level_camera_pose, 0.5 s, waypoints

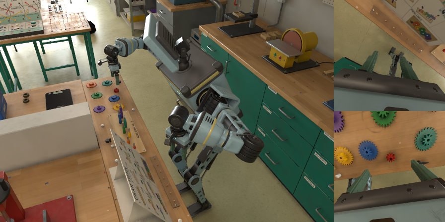R -365 1024 1670, -1 100 -1, -42 1 91, 110. L 41 936 895, 0 100 0, -70 0 72, 60. Base. Camera 1131, -1 62 79, 100 1 0
R409756667499600499458501591110 L510734474500600500430500572060 B500500500

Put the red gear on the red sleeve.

R409766667500600499458501591066
